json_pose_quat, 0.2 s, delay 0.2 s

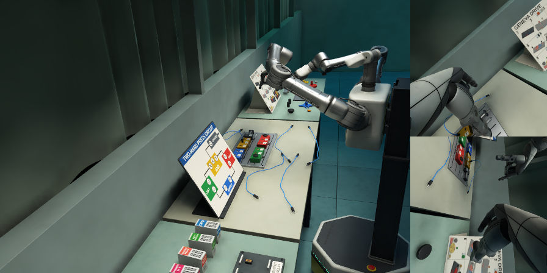R 561 -434 245, 58 -33 -74, 51 86 1, 12, tips 16 31 122, 18 71 123, 7 47 80, -11 44 71. L 627 -113 299, 0 -2 -100, -100 1 0, 70, tips 9 8 134, 17 -109 135, 7 -47 80, -11 -44 71. Base. Camera -151 1845 899, 50 -77 -40, -85 -51 -8
{"right": {"position": [0.561, -0.434, 0.245], "rotation": [0.348, 0.248, 0.900, -0.090], "gripper": 0.012, "thumb": [0.016, 0.031, 0.122], "index": [0.018, 0.071, 0.123], "middle": [0.007, 0.047, 0.080], "ring": [-0.011, 0.044, 0.071]}, "left": {"position": [0.627, -0.113, 0.299], "rotation": [0.005, 0.703, -0.711, 0.007], "gripper": 0.070, "thumb": [0.009, 0.008, 0.134], "index": [0.017, -0.109, 0.135], "middle": [0.007, -0.047, 0.080], "ring": [-0.011, -0.044, 0.071]}, "base": [0.000, 0.000, 0.000]}

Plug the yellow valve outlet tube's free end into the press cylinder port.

{"right": {"position": [0.562, -0.433, 0.245], "rotation": [0.347, 0.248, 0.900, -0.091], "thumb": [0.017, 0.030, 0.122], "middle": [0.007, 0.047, 0.081], "ring": [-0.011, 0.044, 0.070]}, "left": {"position": [0.692, -0.085, 0.229], "rotation": [0.042, 0.679, -0.732, 0.041], "gripper": 0.048, "thumb": [0.012, -0.008, 0.132], "index": [0.016, -0.094, 0.134]}}
